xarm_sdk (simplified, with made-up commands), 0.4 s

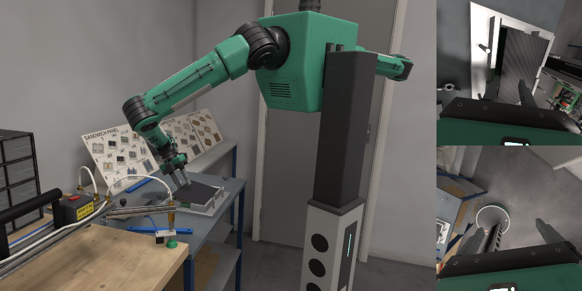R 285 -488 462, 0 0 -100, -35 -94 0, 110. L 443 249 74, -44 -25 -86, -75 -42 50, 40. Base. Camera -576 971 550, 72 -65 -24, -66 -75 2
right.set_servo_cartesian([285.2, -488.0, 461.7, -179.9, 0.3, -20.3])
right.set_gripper_position(850)
left.set_servo_cartesian([442.8, 249.3, 73.9, 149.8, -0.2, -60.6])
left.set_gripper_position(312)
base.move(0.0, 0.0, 0.0)

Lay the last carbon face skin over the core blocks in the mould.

right.set_servo_cartesian([284.9, -488.0, 461.7, -179.9, 0.2, -20.3])
left.set_servo_cartesian([447.0, 251.0, 58.7, 150.0, -0.2, -60.6])
left.set_gripper_position(311)
